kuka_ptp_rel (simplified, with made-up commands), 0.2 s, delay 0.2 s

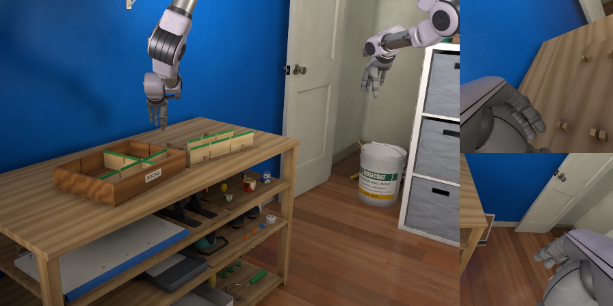R joints -55 30 133 -1 -41 31, 220 -340 1048, 0 0 -100, 100 0 0, 96, tips 15 -12 123, 26 105 124, 5 106 125, -16 106 122, -40 102 103. L joints -25 22 89 21 -22 3, 320 419 882, 9 -1 -100, -100 -4 -9, 18, tips 15 -30 124, 22 -64 125, 5 -63 125, -12 -63 121, -32 -65 110. Torso joints 786. Base. Camera -1400 209 1377, 94 -3 -33, -2 -100 2

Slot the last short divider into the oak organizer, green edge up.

R: PTP_REL {A1 0.02, A2 -0.35, A3 0.04, A4 0.10, A5 -0.06, A6 -0.40}
L: PTP_REL {A1 7.59, A2 -5.83, A3 -6.78, A4 -19.15, A5 -8.17, A6 22.24}
L: GRIP(18.1)
